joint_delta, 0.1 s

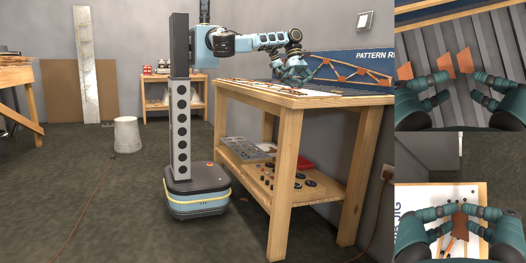R joints 117 114 -112 115 -123 97 0, 303 -604 890, 0 -42 -91, -100 0 0, 3, tips 19 -10 107, 19 9 105, -19 17 110, -19 -19 110. L joints 97 17 -105 73 -96 62 -45, 624 39 887, 39 -10 -92, -25 -97 0, 33, tips 19 25 109, 19 -24 109, -19 -25 109, -19 24 109. Torso joints 622. Base. Camera -357 -1500 998, 23 93 -28, 97 -24 0

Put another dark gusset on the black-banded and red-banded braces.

R500500500500500500500499i500500500m500491495r500509495 L478433495340495508531501t500500500m500500500r500500499 B500500500
